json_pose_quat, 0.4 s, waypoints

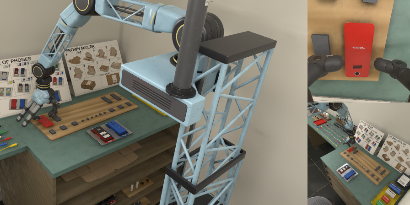R 799 172 40, 0 2 -100, 0 100 2, 48, tips 0 -37 158, 30 124 157, 0 34 160, -30 125 157. Camera -553 894 1022, 57 -67 -49, -70 -70 13
{"arm": {"position": [0.799, 0.172, 0.040], "rotation": [0.001, -0.002, 1.000, 0.010], "gripper": 0.048, "thumb": [0.000, -0.037, 0.158], "index": [0.030, 0.124, 0.157], "middle": [0.000, 0.034, 0.160], "ring": [-0.030, 0.125, 0.157]}}

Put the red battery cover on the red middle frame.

{"arm": {"position": [0.800, 0.171, 0.020], "ring": [-0.030, 0.124, 0.157]}}
